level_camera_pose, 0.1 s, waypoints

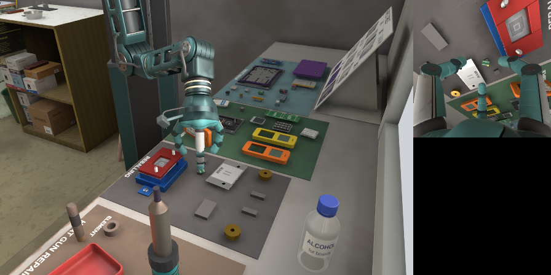R -18 444 634, 0 100 0, -6 0 100, 69, tips 0 -42 153, 38 22 153, -37 21 153. Base. Camera 518, 0 53 85, 100 0 0
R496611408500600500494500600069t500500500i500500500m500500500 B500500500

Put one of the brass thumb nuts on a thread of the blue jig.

R503611408500600501494499600053t500509500i492496500m508496500 B500500501
